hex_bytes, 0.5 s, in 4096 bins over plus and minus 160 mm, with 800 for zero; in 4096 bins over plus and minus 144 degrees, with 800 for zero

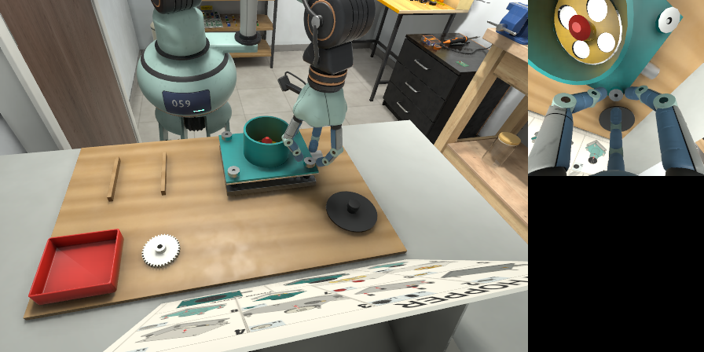R 113 381 447, 1 100 -1, 97 -1 23, 31, tips 0 -24 146, 20 12 147, -21 12 146. Base. Camera 470, 3 71 71, 100 -5 0

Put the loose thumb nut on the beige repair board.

80080089D800800800C71800800800800800800800800800800800800
